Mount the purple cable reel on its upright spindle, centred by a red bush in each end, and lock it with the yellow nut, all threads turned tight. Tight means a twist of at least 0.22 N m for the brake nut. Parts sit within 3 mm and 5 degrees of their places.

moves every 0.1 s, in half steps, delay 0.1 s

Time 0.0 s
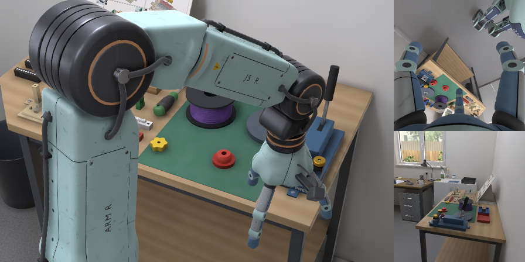C539 R533692435500600499400500506142t500418647i571541647m429541647e474587389

hold
B504500500
B515498500
B529497500
B543496500
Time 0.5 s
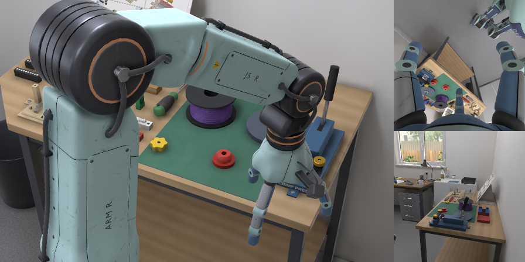C539 R534692440500600500400500506142t500418647i571541647m429541647e474587395

B553495500
B558494500
B559493500
B556494500
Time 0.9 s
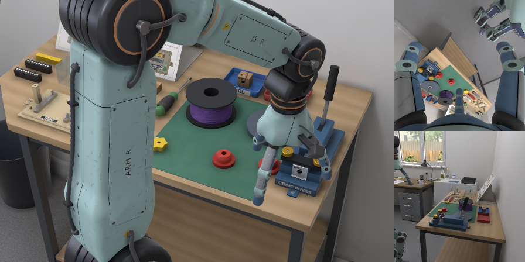C539 R538692465500600499400500506142t500418647i571541647m429541647e478587419

B550495500
B539496500
B525497500
B510499500
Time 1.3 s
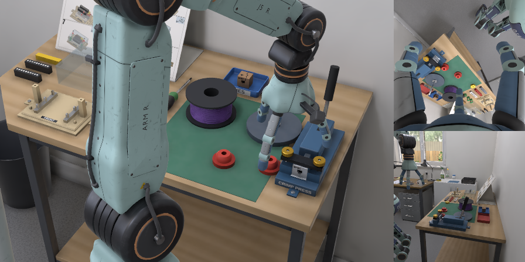C539 R541692483500600499400500506142t500418647i571541647m429541647e481587437

hold
hold
hold
hold
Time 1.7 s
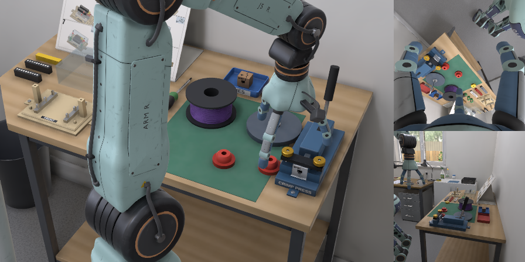C539 R541692482500600499400500506142t500418647i571541647m429541647e481587437

hold
hold
hold
R490514520500524500500t500511500i491495500m509495500
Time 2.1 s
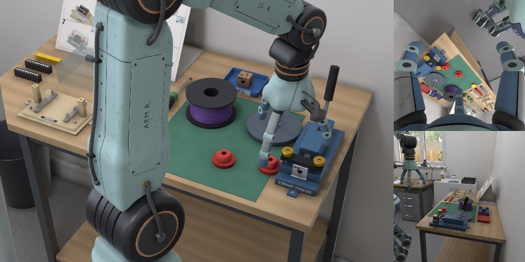C539 R541692482500600499400500506142t500418647i571541647m429541647e481587437

R480530545502552499500t500512500i490494500m510494500
R473542562502574499500t500511500i491495500m509495500
R469548568501590502500t500507499i491495499m509495499
R467550569501598502500t500506500i491495500m509495500
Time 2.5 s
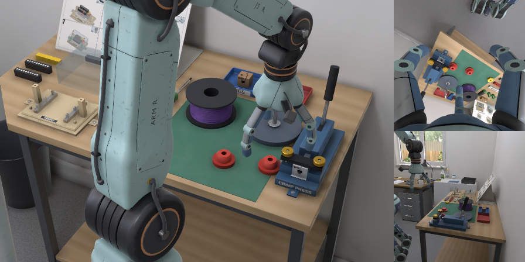C539 R536700494500600499416500554120t500432647i559534647m441534647e486589443

R469546564503600501500t500505500i491495500m509495500
R471544561503600501500t500506500i490494500m510494500
R472544560503600501500t500507500i490494500m510494500
R474544558502600499500t500508500i490494500m510494500
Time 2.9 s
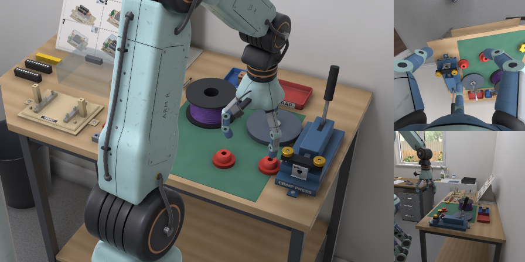C539 R529710508500600500475500597097t500440647i547527647m453527647e490592453

R473544556501600502500t500508500i490494500m510494500
R474544558501600502500t500508500i491495500m509495500
R474544558503600501500t500508500i496498500m504498500
R472546559502598499500t500508500i497498500m503498500
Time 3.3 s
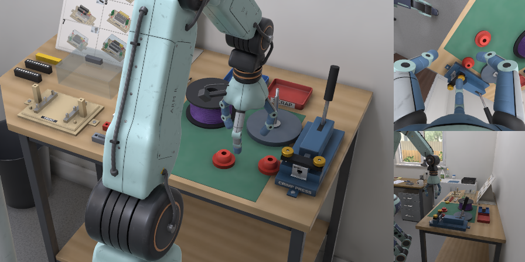C539 R524720521500600500548500588075t500450647i537521647m463521647e493598465

R472550559501598502500t500500499
R471556563503600501500t500504499i491495498m509495498
R471558563503598501500t500505500i499500500m501500500
R477554548501578502500t500505500
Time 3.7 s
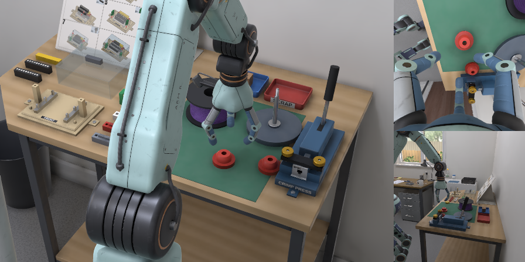C539 R517731534500600500594500533064t500455646i532519646m468518646e494607478

R484544533500556500500t500501500i503501500m497502500
R491526516502530499500t500502500i502501500m498501500
hold
hold
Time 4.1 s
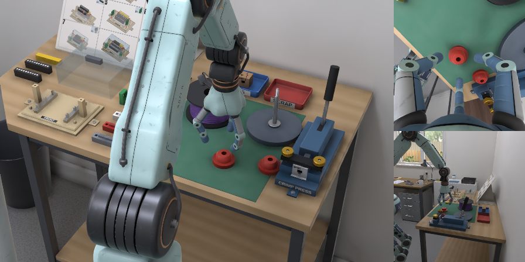C539 R515738538500600500600500508066t500458646i535520646m465520646e494611483

hold
R502516495
R503534490
R503546490
